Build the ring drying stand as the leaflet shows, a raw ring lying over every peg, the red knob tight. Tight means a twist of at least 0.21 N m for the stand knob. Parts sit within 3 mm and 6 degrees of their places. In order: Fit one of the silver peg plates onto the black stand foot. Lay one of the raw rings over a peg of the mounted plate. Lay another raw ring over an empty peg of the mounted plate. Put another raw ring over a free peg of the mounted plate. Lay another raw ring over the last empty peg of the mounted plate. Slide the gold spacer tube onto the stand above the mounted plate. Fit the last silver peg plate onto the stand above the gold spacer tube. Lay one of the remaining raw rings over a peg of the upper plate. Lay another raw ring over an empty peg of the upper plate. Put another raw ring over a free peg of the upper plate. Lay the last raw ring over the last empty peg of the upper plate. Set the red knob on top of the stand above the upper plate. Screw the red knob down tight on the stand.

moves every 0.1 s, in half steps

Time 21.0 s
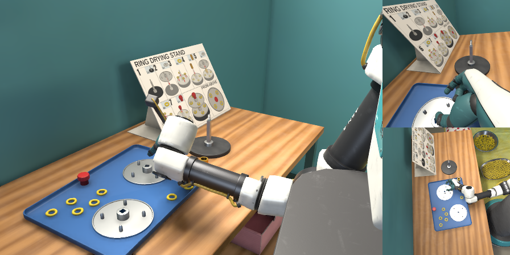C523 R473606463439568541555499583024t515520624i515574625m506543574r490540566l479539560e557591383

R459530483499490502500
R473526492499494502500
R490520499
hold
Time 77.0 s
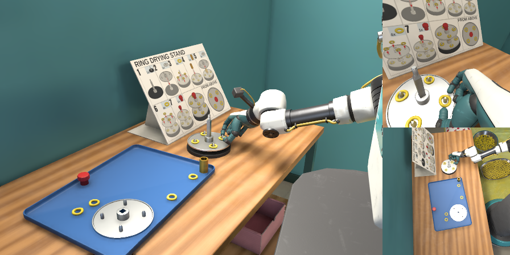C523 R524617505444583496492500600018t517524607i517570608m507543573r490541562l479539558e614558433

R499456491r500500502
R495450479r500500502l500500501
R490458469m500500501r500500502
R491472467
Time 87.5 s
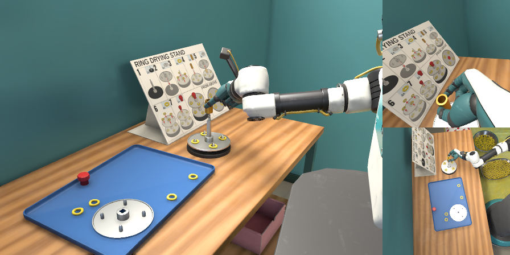C523 R513585502431564533543500590009t515530624i515563625m507545563r490542556l478541551e612555435

hold
R506500500
R507500498
hold
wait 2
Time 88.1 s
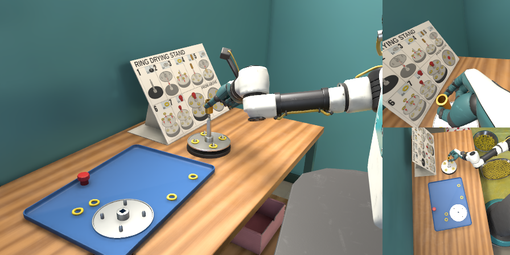C523 R513585501431564533543500590009t515530624i515563625m507545563r490542556l478541551e613555435

R508512503
R509526505
R508536503
R506538502
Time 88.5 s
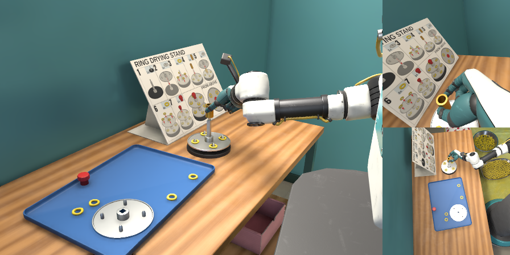C523 R514589502431564533543500590009t515530624i515563625m507545563r490542556l478541551e612559433

R504540499
R506540502
R504540501
R504540501
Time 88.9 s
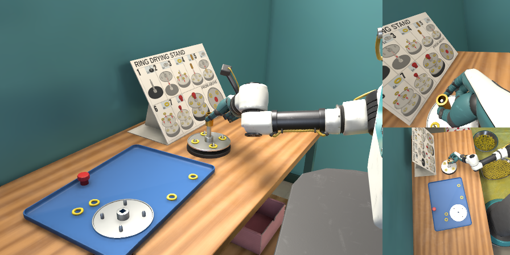C523 R514597502431564533543500590009t515530624i515563625m507545563r490542556l478541551e610566428

R504540499
R504540499t503520494r500501499l500501500
R506536502
R504530501
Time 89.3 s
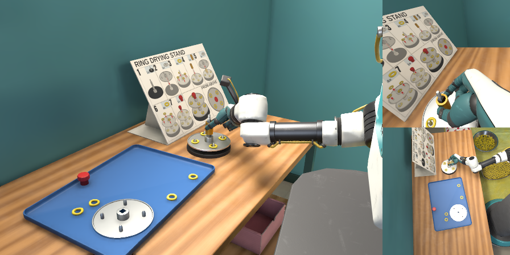C523 R514604502431564533543500590009t515530624i515563625m507545563r490543556l478542551e607571424

R504518501
hold
R504502501
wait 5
R503502503
hold
hold
hold
Rt501511497i501490497
Rt499500500i500499500
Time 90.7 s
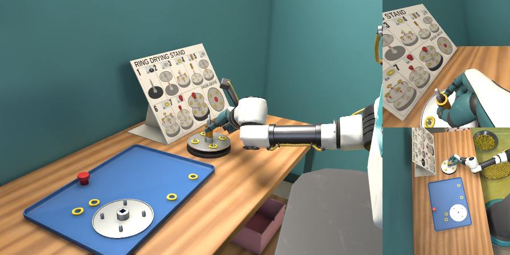C523 R514605502431564533543500590010t515529624i515563625m507545563r490543556l478542551e606573422

Rt500498500i500502500
Rt500496500i500504500
Rt501491500i500510500m500500502r500499502l500499501
Rt501491500i500510500m500499507r500498506l501498505
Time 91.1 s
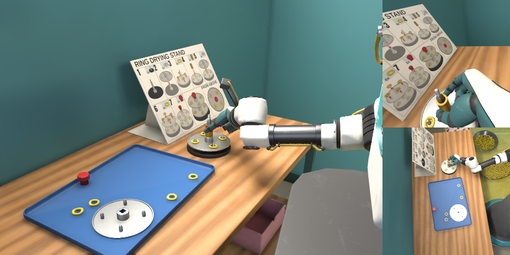C523 R514605502431564533543500590020t515523624i515570625m507545564r490542557l478542552e606573422

Rt500494500i500507500m500498508r500499504l500499503
Rt500498500i500502500m500499507r500499503l501498505
Rm499500505r500499505l501499504
Rr500499505
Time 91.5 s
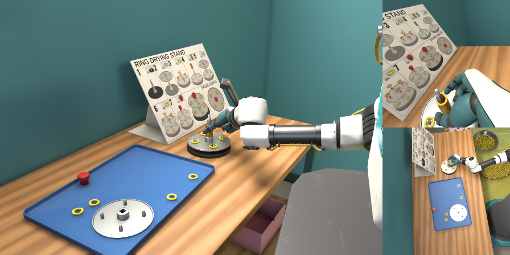C523 R514605502431564533543500590025t515519624i515574625m506543572r490540563l479539558e606573422

R508494496500498500500m500500502r500500504l500500502
R519476490500494500500r500500502l500500501
R522462474500488500500m500500501l500500501
R520456456500482500500
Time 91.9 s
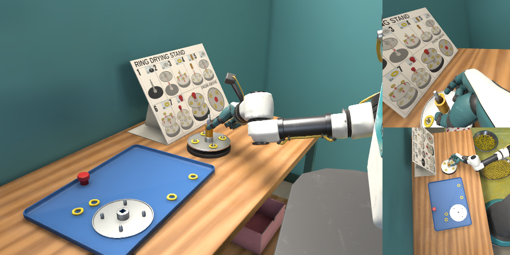C523 R516600498429564530538500592025t515519624i515574625m506543574r490540566l478539559e613566426

R506464436500474500500
R491476425501468498500
R480488412499464497500
R473492403498462499500
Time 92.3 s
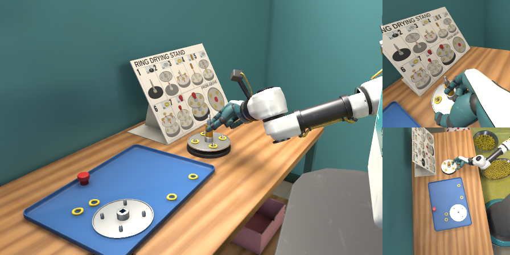C523 R513596482425565515518499598025t515519624i515574625m506543574r490540566l478539559e621551433

R471494398498462499500
R466496399498462499500
R462498399498462499500
R457500402500462500500
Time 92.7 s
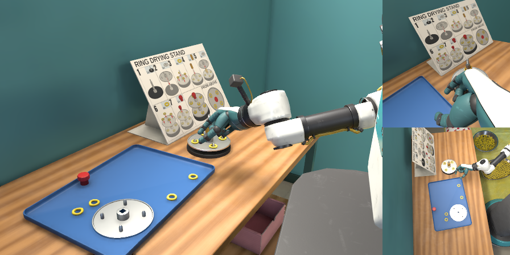C523 R505595462425566495494500600025t515519624i515574625m506543574r490540566l478539559e623556428

R452506404501464498500
R446510406501462498500
R441514411501460498500
R437518416501460498500
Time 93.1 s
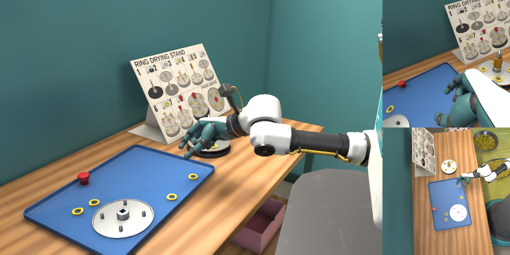C523 R493597443429566477469500595025t515519624i515574625m506543574r490540566l478539559e615578410

R432522418501460498500
R428526421501462498500
R425530424501462498500
R422532427501462498500
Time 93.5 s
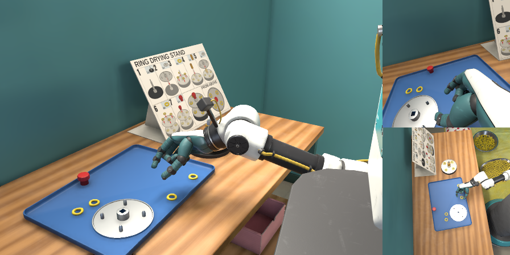C523 R479602427437567461447500585025t515519624i515574625m506543574r490540566l478539559e597591394

R426530433501462498500
R438528442501462498500
R451526453501468498500
R460526462501476498500
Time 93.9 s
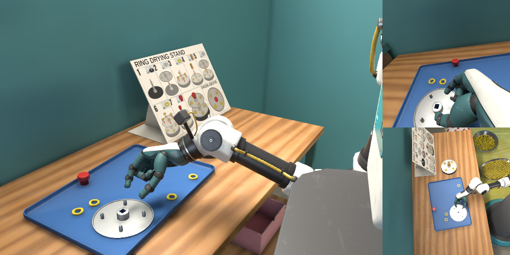C523 R466606415449568447429500570025t515519624i515574625m506543574r490540566l478539559e581594387

R468526470500484500500
R476528477500490500500
R486524486502494501500
R496514494
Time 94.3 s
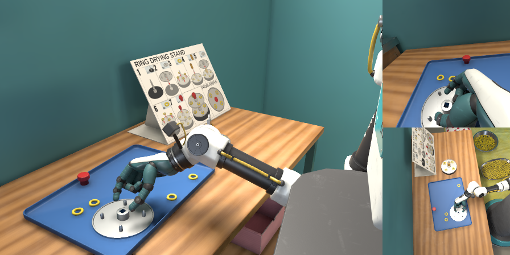C523 R462611410452568444424500565025t515519624i515574625m506543574r490540566l478539559e574594384

hold
hold
R500512506498500499500
R497524509
R494532511
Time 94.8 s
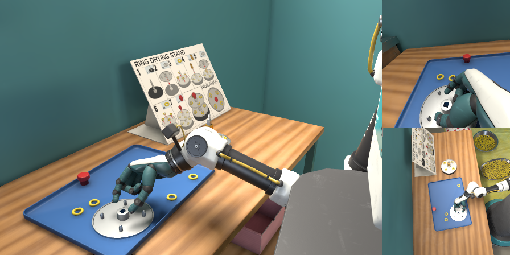C523 R461613411453568444424500565025t515519624i515574625m506543574r490540566l478539559e574594384

R497532508
R501528504
R504524501
R504514501
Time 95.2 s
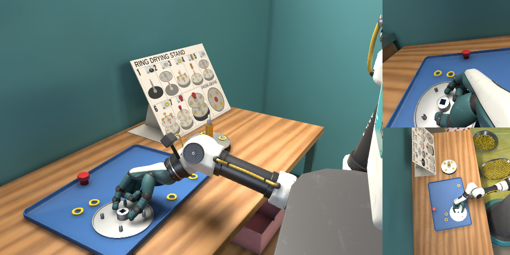C523 R461618412452568444424500565025t515519624i515574625m506543574r490540566l478539559e573594384

hold
hold
Rt500505500i500495500
hold
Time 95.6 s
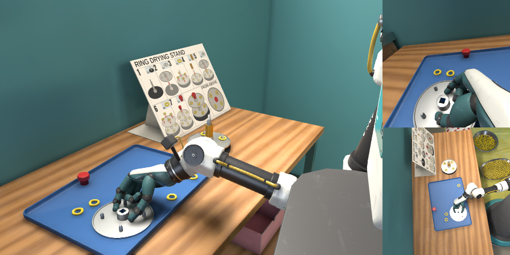C523 R461619412452568444424500565022t515521624i515573626m506543574r490540566l478539559e574594384

Rt500505500i500495500
Rt500504500i500495500
Rt500504500i500495500
Rt500504500i500495500
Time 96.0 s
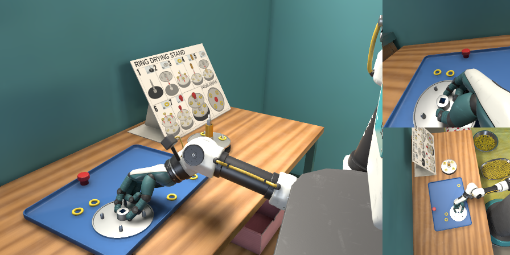C523 R461619412452568444424500565015t515526624i515568626m506543574r490540566l478539559e574594384

Rt500504500i500499500
Rt500501499i500497499
Rt501513497i502485496m500500499r500500499l500500499
Rt502525491i504473490m500500497r500500497l501500497
R504498501t503533487i505467485
R505480504500506500500m500500497r500500497
R509460512500512500500t504532487i506468486m500500497r500500497l501500498
